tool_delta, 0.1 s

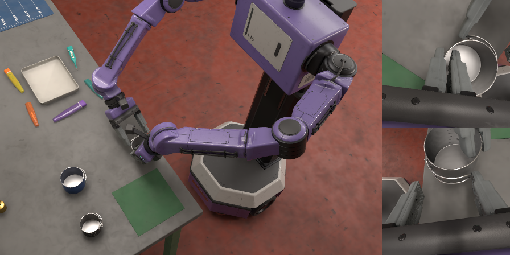R -76 1156 734, 51 69 -52, -71 0 -70, 70. L -69 1147 662, -43 87 25, 50 0 87, 10. Camera 1214, 8 83 56, 100 -9 0

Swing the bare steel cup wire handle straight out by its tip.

R494488493494500506499 L500500500500500500490
